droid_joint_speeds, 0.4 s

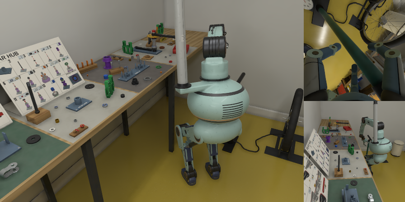R joints 30 76 79 -55 41 155, 265 -392 477, -46 -45 -77, -54 -54 64, 75, tips 0 -45 147, 39 23 146, -39 23 146. Torso joints 160. Base. Camera -1192 646 1428, 84 -21 -50, -26 -96 -4

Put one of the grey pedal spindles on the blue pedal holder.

[0.03, 0.01, 0.00, -0.04, -0.02, 0.01, 0.47, 0.000, 0.000, 0.000, 0.000, 0.000, 0.000, 0.000, 0.000, 0.000, 0.000, 0.000, 0.000, 0.000]
